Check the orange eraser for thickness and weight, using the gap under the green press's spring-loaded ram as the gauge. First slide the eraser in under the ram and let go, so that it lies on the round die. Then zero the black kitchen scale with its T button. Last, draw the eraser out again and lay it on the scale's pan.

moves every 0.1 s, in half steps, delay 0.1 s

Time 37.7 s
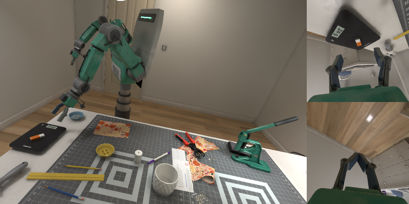C525 R316615639467594490530500405000e372509697 L387633438455576454572500430079e442517491

hold
hold
hold
hold
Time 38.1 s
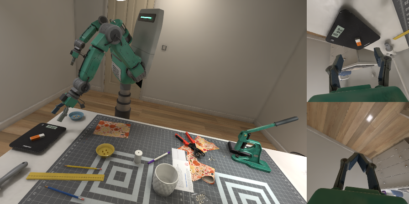C525 R316615639467594490530500405000e372509697 L387632438455576454572500430079e443517491

done
